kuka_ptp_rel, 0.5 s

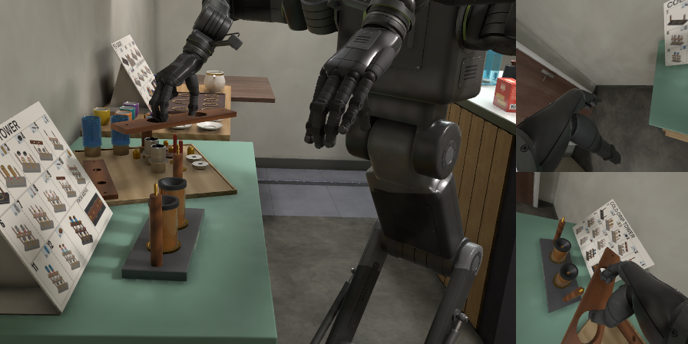R joints 61 90 -71 135 51 -61 59, 359 -343 240, 0 -1 -100, 100 -5 0, 60, tips 15 10 125, 23 85 126, 7 85 125, -10 43 56, -22 41 51. L joints 114 49 -110 109 71 -66 66, 511 199 344, 0 0 -100, -100 0 0, 96, tips 15 12 123, 21 -106 124, 4 -106 125, -13 -107 122, -28 -104 102. Torso joints 377. Base. Camera 1140 632 528, -70 -65 -31, -69 72 4

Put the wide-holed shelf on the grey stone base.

R: PTP_REL {A1 2.16, A2 -11.81, A3 0.63, A4 -9.05, A5 9.34, A6 4.16, A7 -22.59}
R: GRIP(44.7)
L: PTP_REL {A1 -0.10, A2 0.00, A3 -0.05, A4 0.01, A5 -0.11, A6 0.08, A7 0.06}
SET_torso({t1 0.9})
